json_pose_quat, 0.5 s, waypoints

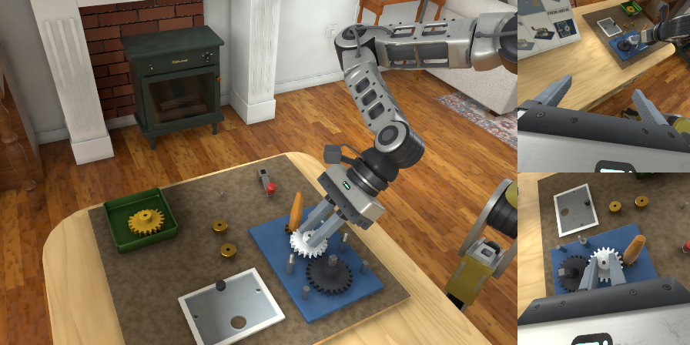R 436 -328 60, 62 -24 -75, -36 -93 0, 19. L 354 79 256, 41 -62 -67, -85 -52 -4, 110. Base. Camera 854 -58 601, -55 -53 -64, -72 69 4
{"right": {"position": [0.436, -0.328, 0.060], "rotation": [0.065, 0.920, -0.169, 0.347], "gripper": 0.019}, "left": {"position": [0.354, 0.079, 0.256], "rotation": [0.184, 0.792, -0.455, 0.364], "gripper": 0.110}, "base": [0.000, 0.000, 0.000]}

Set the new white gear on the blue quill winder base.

{"right": {"position": [0.436, -0.329, 0.049], "gripper": 0.000}}
